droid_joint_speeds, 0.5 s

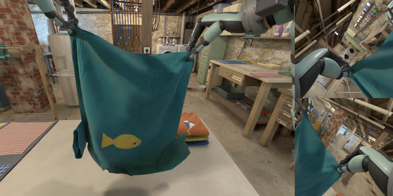R joints 97 45 -4 96 104 -118 69, 569 -125 445, 31 41 -85, 80 37 47, 0, tips 13 36 106, 18 42 106, 4 41 107. L joints 105 40 -1 95 95 -128 65, 568 138 498, 52 -26 -82, -73 37 -58, 0, tips 14 -32 105, 19 -43 106, 5 -40 105. Torso joints 140. Base. Head -3 9. Camera 236 -5 481, 91 -5 -41, -5 -100 1

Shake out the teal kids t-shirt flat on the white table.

[0.20, 0.05, -0.17, 0.05, -0.27, -0.10, 0.06, 1.00, 0.000, 0.000, 0.000, 0.000, 0.000, 0.000, 0.000, 0.000, 0.000, -0.01, -0.01, -0.06, 0.05, -0.11, -0.07, 0.14, 1.00, 0.000, 0.000, 0.000, 0.000, 0.000, 0.000, 0.000, 0.000, 0.000, 0.001, 0.000, 0.000, 0.000, 0.00, 0.00]
